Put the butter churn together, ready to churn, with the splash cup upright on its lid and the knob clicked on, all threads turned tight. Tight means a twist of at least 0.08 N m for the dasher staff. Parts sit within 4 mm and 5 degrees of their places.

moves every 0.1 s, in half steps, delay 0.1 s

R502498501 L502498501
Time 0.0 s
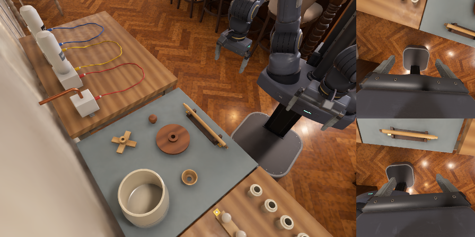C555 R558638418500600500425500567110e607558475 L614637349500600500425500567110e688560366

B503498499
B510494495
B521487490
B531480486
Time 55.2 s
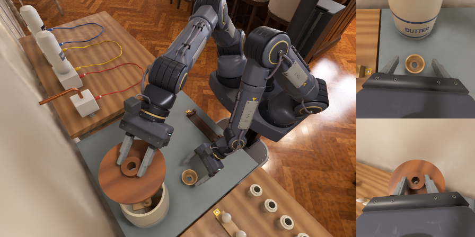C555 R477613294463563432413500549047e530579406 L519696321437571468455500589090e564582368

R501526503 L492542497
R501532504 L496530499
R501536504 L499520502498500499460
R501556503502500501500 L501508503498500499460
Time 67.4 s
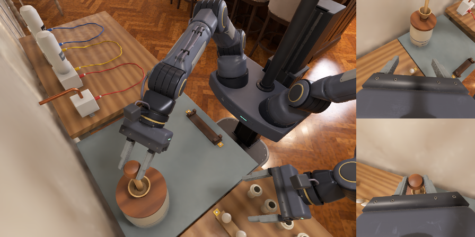C555 R477616293462564433413500549042e530580405 L551635284429571503504500600090e642564335

hold
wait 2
R499500504
R499502504
R496506505
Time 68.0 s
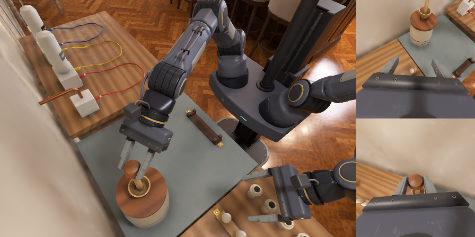C555 R477616293462564433413500549042e530580405 L551635284429571503504500600090e642564335

R496508505
R498514506
R501520503
R501522503
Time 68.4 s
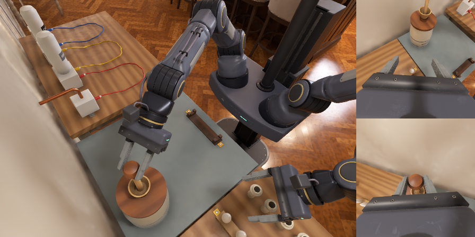C555 R476618293462564433413500549042e529580405 L551635284429571503504500600090e642564335

R501524504
R501522504
R501518504
R501524503
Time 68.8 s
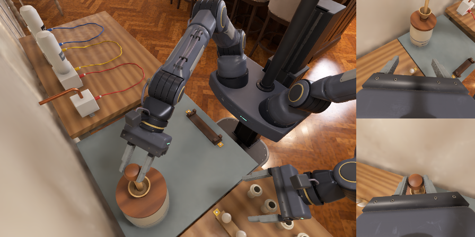C555 R476622293462563432413500549042e529580405 L551635284429571503504500600090e642564335

R499528502
R499530502
R499526504
R501518504
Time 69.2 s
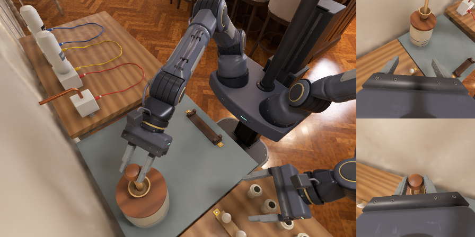C555 R476622293462561431413500549042e529580405 L551635284429571503504500600090e642564335

R501506504
R501494504
R499484504
R501482503
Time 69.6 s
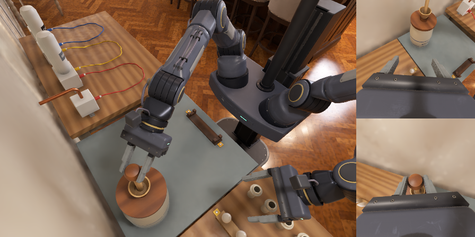C555 R476622293462564433413500549042e529581405 L551635283429571503504500600090e642564335

hold
hold
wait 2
R501498504
R501502504
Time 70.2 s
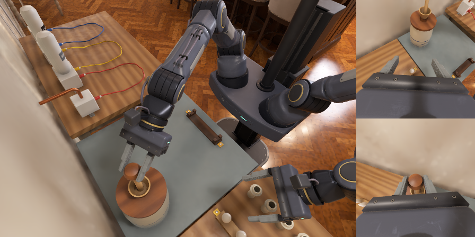C555 R476620293462564433413500549042e529581405 L551635284429571503504500600090e642564335

R499504504
R499506504499500502500
R501506504
R501504504500500500526
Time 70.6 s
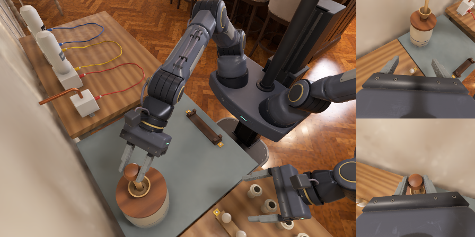C555 R476622293462564433413500549042e529581405 L551635284429571503504500600090e642564335

hold
hold
hold
hold
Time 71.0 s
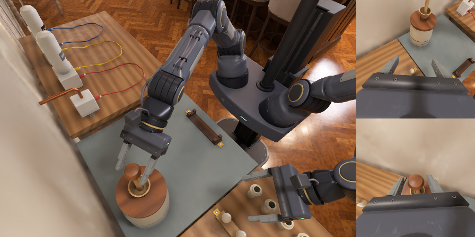C555 R476622293462564433413500549068e529581405 L551635284429571503504500600090e642564335

hold
R504498506
R513498523
R524496546
R538498570
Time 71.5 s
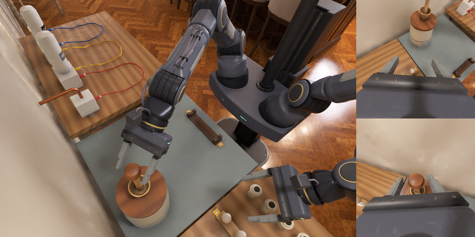C555 R477622295462564433413500549068e530579406 L551635283429571503504500600090e642564335

R544502581
R549510586
R546516583
R541520577
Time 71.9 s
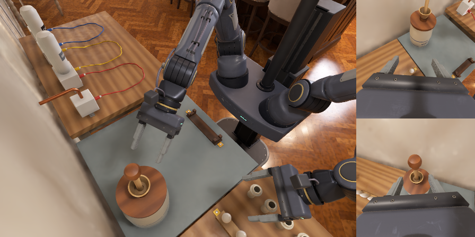C555 R485623310462563432413500549068e536567420 L551635284429571503504500600090e642564335

R534516562
R523512544
R516508529
R508504515
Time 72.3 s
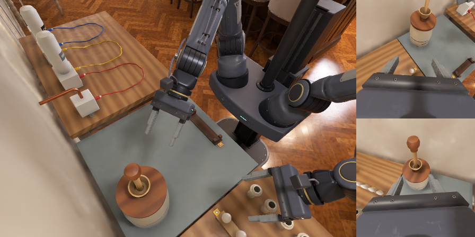C555 R492627322462563433413500549068e541561430 L551635284429571503504500600090e642564335

hold
hold
hold
hold
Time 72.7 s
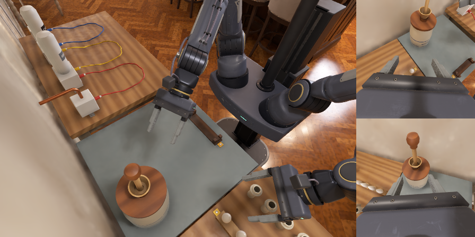C555 R493627324462564433413500549068e542560431 L551635284429571503504500600090e642564335

hold
hold
hold
hold
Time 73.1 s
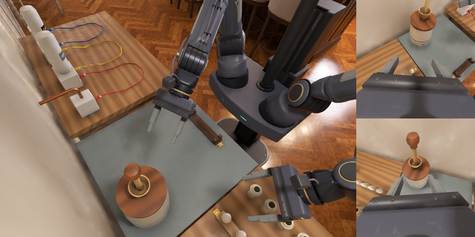C555 R493627324462564433413500549068e542560431 L551635284429571503504500600090e642564335

hold
hold
hold
hold
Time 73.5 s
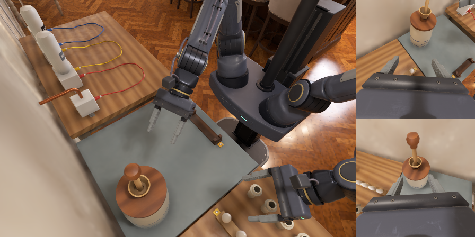C555 R493627324462564433413500549068e542560431 L551635284429571503504500600090e642564335

done
